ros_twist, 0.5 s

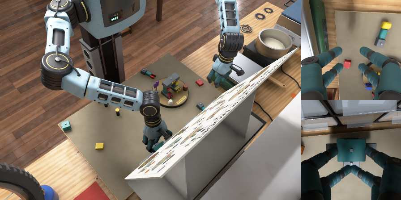R 589 -221 936, 26 -2 -96, -8 -100 0, 45, tips 19 -29 130, 19 32 131, -19 6 125, -19 -5 125. L 554 170 985, 0 0 -100, 3 -100 0, 31, tips 19 24 131, 19 -24 131, -19 -23 131, -19 23 131. Base. Camera 853 -526 1796, -42 40 -81, 67 74 2

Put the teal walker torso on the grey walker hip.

right_twist: {linear: {x: -0.146, y: 0.182, z: 0.089}, angular: {x: 0.00, y: 0.00, z: 0.09}}
right_gripper: {position: 0.030}
right_thumb: {thumb_x: 0.000, thumb_y: 0.000, thumb_z: 0.000}
right_index: {index_x: 0.000, index_y: 0.002, index_z: 0.001}
right_middle: {middle_x: 0.000, middle_y: 0.000, middle_z: 0.000}
right_ring: {ring_x: 0.000, ring_y: 0.000, ring_z: 0.000}
left_twist: {linear: {x: 0.000, y: 0.000, z: 0.000}, angular: {x: 0.00, y: 0.00, z: 0.00}}
left_gripper: {position: 0.031}
left_thumb: {thumb_x: 0.000, thumb_y: 0.000, thumb_z: 0.000}
left_index: {index_x: 0.000, index_y: 0.000, index_z: 0.000}
left_middle: {middle_x: 0.000, middle_y: 0.000, middle_z: 0.000}
left_ring: {ring_x: 0.000, ring_y: 0.000, ring_z: 0.000}
cmd_vel: {linear: {x: 0.000, y: 0.000}, angular: {z: 0.000}}
